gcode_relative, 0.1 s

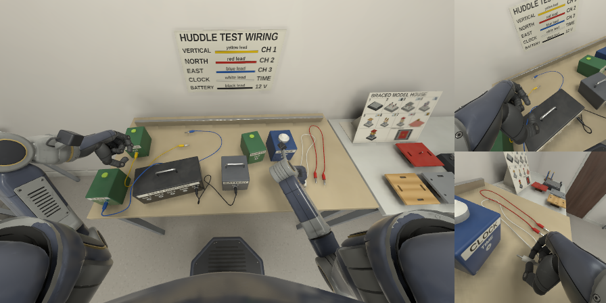R 437 -303 53, 34 1 -94, 3 -100 0, 0, tips 18 36 106, 19 56 108, 6 45 62, -11 43 56, -22 42 51. L 373 298 307, 0 -35 -94, -100 0 0, 9, tips 18 -30 106, 18 -64 108, 6 -43 74, -10 -40 66, -22 -39 60. Base. Camera 105 -1 701, 58 -1 -81, -2 -100 0

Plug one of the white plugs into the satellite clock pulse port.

T1 G91 G1 X3.8 Y0.2 Z-1.7 A-0.2 B0.5 C-0.1 S0.5
